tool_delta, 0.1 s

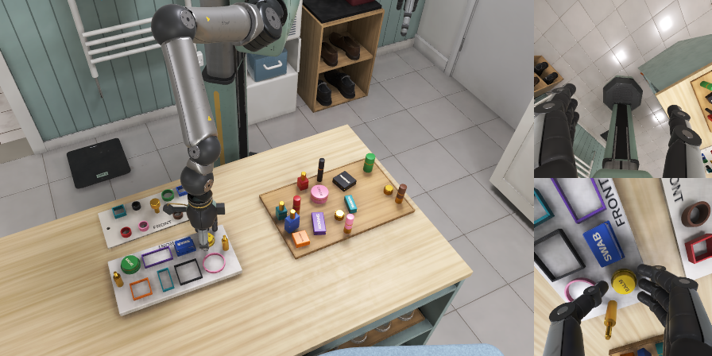R -158 1075 748, 0 100 0, -6 0 100, 43, tips 0 -31 145, 23 29 146, 0 30 147, -23 28 146. L 441 807 1397, 0 100 0, -23 0 -97, 126, tips 0 76 145, 23 -74 147, 0 -74 147, -23 -74 147. Base. Camera 1122, 0 75 66, 100 0 0

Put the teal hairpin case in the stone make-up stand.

R499500494500500500499t500499500i500501500m500500500r500500500 L500500500500500500500 B500500500
